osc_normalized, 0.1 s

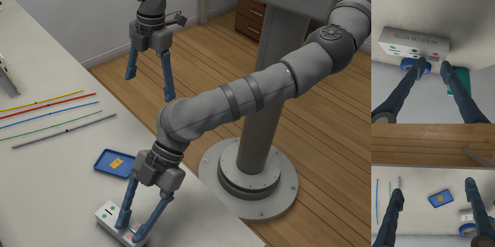R 564 -119 166, 13 0 -99, 1 100 0, 124. L 846 75 61, 67 0 -74, 0 100 0, 31. Camera 1024 349 694, -55 -42 -72, -61 79 1

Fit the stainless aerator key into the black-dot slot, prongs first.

[0.000, 0.000, 0.000, 0.000, 0.000, 0.000, -1.00, 0.001, 0.002, -0.005, 0.000, 0.000, 0.000, 0.51]
